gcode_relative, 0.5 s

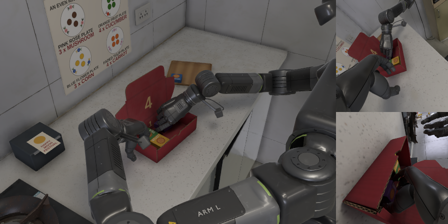R 535 -49 20, 59 -5 -81, 8 100 0, 46, tips 15 5 125, 15 88 125, 7 44 74, -10 40 64, -21 39 59. L 461 183 121, 2 -14 -99, -17 98 -14, 40, tips 15 -19 124, 24 -74 125, 6 -74 125, -10 -40 66, -21 -39 60. Base. Camera 14 676 777, 45 -65 -62, -82 -57 0

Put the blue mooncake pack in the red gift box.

T1 G91 G1 X-12.3 Y-7.1 Z66.5 A0.0 B0.0 C0.0 S46.6
T1 M100 (ring) 0.0 0.1 1.4
T1 M100 (little) -0.5 -0.4 1.4
T2 G91 G1 X0.0 Y0.0 Z0.0 A0.0 B0.0 C0.0 S40.1
